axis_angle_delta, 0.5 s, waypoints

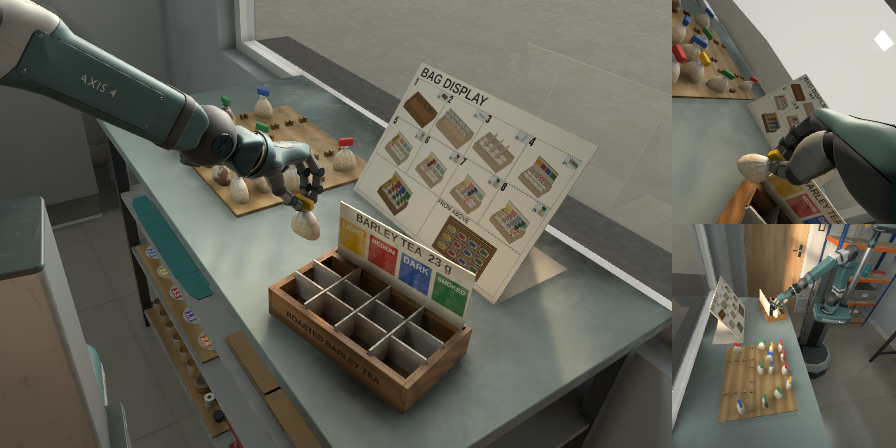R 237 -441 158, -1 -33 -94, 49 -82 28, 8, tips 15 35 124, 21 58 125, 4 59 125. Base. Camera -475 -173 642, 74 -34 -57, -39 -92 5

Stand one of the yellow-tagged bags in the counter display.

position: -7.0 -2.5 -0.8; rotation: -0.15 -0.04 -0.99 8.8; gripper: 0.0; thumb: 0.0 0.4 -0.1; index: 0.1 -0.2 -0.1; middle: 0.0 -0.1 0.0
base: 0.0 0.0 0.0
